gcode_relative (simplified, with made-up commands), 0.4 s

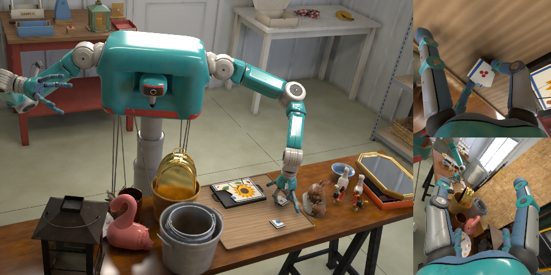R 352 -310 439, 20 98 -7, 98 -20 -5, 126, tips 0 -73 123, 72 0 123, 0 72 123, -72 0 123. L 333 564 20, 0 0 -100, 51 -86 0, 44, tips 0 29 123, 93 0 112, 0 -28 123, -96 0 109. Base. Camera 1856 43 1215, -85 10 -51, 5 99 11

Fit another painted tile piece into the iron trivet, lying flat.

T2 G91 G1 X-0.1 Y-7.1 Z16.8 A-0.7 B0.1 C-3.0 S29.2
T2 M100 (index) -0.6 0.0 1.5
T2 M100 (ring) 1.0 0.0 0.1
